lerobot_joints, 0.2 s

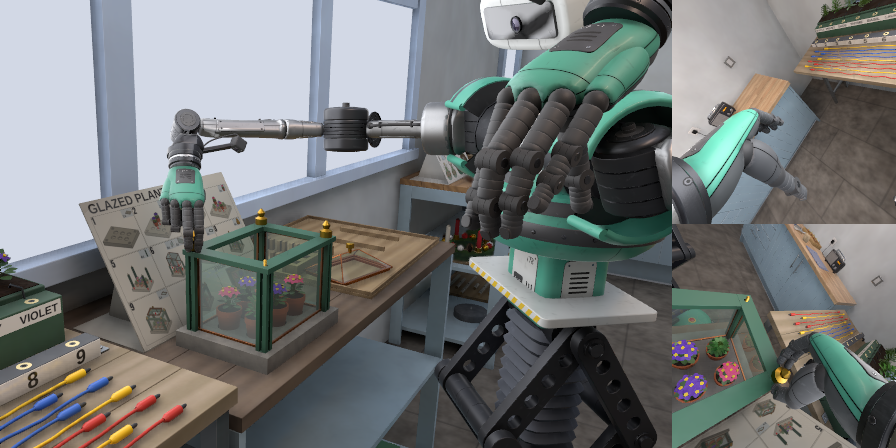R joints 84 38 -79 53 118 -83 -79, 572 -225 208, 0 0 -100, -2 100 0, 32, tips 14 24 124, 24 70 126, 7 70 125, -10 40 66, -21 39 59. L joints 67 122 -35 120 99 -81 32, 299 484 450, 0 1 -100, -91 -42 0, 96, tips 15 12 123, 21 -106 124, 4 -106 125, -13 -107 122, -28 -104 102. Torso joints 367. Base. Camera 528 887 550, -19 -95 -26, -98 18 5
{"right_j1.pos": 83.6, "right_j2.pos": 38.1, "right_j3.pos": -79.3, "right_j4.pos": 52.5, "right_j5.pos": 117.7, "right_j6.pos": -83.0, "right_j7.pos": -79.5, "right_grip.pos": 33, "right_thumb_x.pos": 14.5, "right_thumb_y.pos": 23.7, "right_thumb_z.pos": 124.0, "right_index_x.pos": 23.9, "right_index_y.pos": 70.4, "right_index_z.pos": 125.7, "right_middle_x.pos": 6.6, "right_middle_y.pos": 70.4, "right_middle_z.pos": 124.8, "right_ring_x.pos": -9.8, "right_ring_y.pos": 40.4, "right_ring_z.pos": 66.3, "right_little_x.pos": -21.3, "right_little_y.pos": 38.7, "right_little_z.pos": 59.2, "left_j1.pos": 67.1, "left_j2.pos": 122.0, "left_j3.pos": -34.9, "left_j4.pos": 119.6, "left_j5.pos": 99.3, "left_j6.pos": -80.6, "left_j7.pos": 31.9, "left_grip.pos": 100, "left_thumb_x.pos": 15.1, "left_thumb_y.pos": 12.0, "left_thumb_z.pos": 123.1, "left_index_x.pos": 21.1, "left_index_y.pos": -105.7, "left_index_z.pos": 124.2, "left_middle_x.pos": 4.0, "left_middle_y.pos": -106.2, "left_middle_z.pos": 125.3, "left_ring_x.pos": -12.5, "left_ring_y.pos": -106.9, "left_ring_z.pos": 121.5, "left_little_x.pos": -28.1, "left_little_y.pos": -104.4, "left_little_z.pos": 102.2, "t1.pos": 367.2, "forward.pos": 0.0, "left.pos": 0.0, "turn_left.pos": 0.0}

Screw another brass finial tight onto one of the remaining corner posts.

{"right_j1.pos": 83.6, "right_j2.pos": 38.1, "right_j3.pos": -79.4, "right_j4.pos": 52.4, "right_j5.pos": 117.6, "right_j6.pos": -82.9, "right_j7.pos": -78.5, "right_grip.pos": 24, "right_thumb_x.pos": 15.5, "right_thumb_y.pos": 27.7, "right_thumb_z.pos": 124.0, "right_index_x.pos": 23.9, "right_index_y.pos": 64.4, "right_index_z.pos": 124.7, "right_middle_x.pos": 6.6, "right_middle_y.pos": 66.3, "right_middle_z.pos": 124.8, "right_ring_x.pos": -9.9, "right_ring_y.pos": 40.5, "right_ring_z.pos": 66.3, "right_little_x.pos": -21.1, "right_little_y.pos": 38.4, "right_little_z.pos": 58.7, "left_j1.pos": 67.2, "left_j2.pos": 122.1, "left_j3.pos": -34.9, "left_j4.pos": 119.7, "left_j5.pos": 99.3, "left_j6.pos": -80.6, "left_j7.pos": 31.9, "left_grip.pos": 100, "left_thumb_x.pos": 15.1, "left_thumb_y.pos": 12.0, "left_thumb_z.pos": 123.1, "left_index_x.pos": 21.1, "left_index_y.pos": -105.7, "left_index_z.pos": 124.2, "left_middle_x.pos": 4.0, "left_middle_y.pos": -106.2, "left_middle_z.pos": 125.3, "left_ring_x.pos": -12.5, "left_ring_y.pos": -106.9, "left_ring_z.pos": 121.5, "left_little_x.pos": -28.1, "left_little_y.pos": -104.4, "left_little_z.pos": 102.2, "t1.pos": 367.2, "forward.pos": 0.0, "left.pos": 0.0, "turn_left.pos": 0.0}
